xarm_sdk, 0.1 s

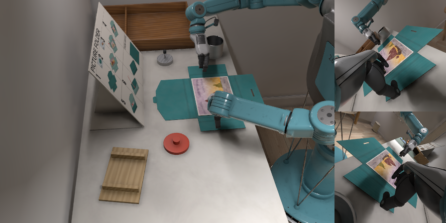R 480 -355 30, 2 11 -99, 22 97 11, 30, tips 16 15 107, 16 78 108, 6 43 74. L 541 -84 29, -2 -11 -99, 23 97 -11, 31, tips 16 -15 107, 16 -78 107, 6 -44 74. Base. Camera 955 696 931, -21 -68 -71, -95 31 -2
right.set_servo_cartesian([480.0, -354.6, 29.6, 173.4, -0.1, 167.2])
right.set_gripper_position(270)
right.move_thumb(15.9, 15.3, 107.1)
right.move_index(15.8, 78.0, 107.9)
right.move_middle(6.2, 43.4, 74.4)
left.set_servo_cartesian([541.2, -83.8, 28.7, -173.7, 0.1, 166.9])
left.set_gripper_position(271)
left.move_thumb(15.7, -15.3, 107.1)
left.move_index(15.9, -78.3, 107.5)
left.move_middle(6.2, -43.6, 74.2)
base.move(0.0, 0.0, 0.0)

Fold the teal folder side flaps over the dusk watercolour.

right.set_servo_cartesian([478.2, -374.1, 13.3, 174.9, -0.1, 167.2])
right.move_thumb(16.0, 15.8, 107.2)
right.move_index(15.7, 78.0, 107.8)
right.move_middle(6.2, 43.5, 74.5)
left.set_servo_cartesian([549.2, -65.3, 12.8, -175.1, 0.2, 166.9])
left.move_thumb(15.8, -15.3, 107.0)
left.move_index(15.5, -78.3, 107.4)
left.move_middle(6.2, -43.6, 74.3)
base.move(-0.2, 0.0, 0.0)
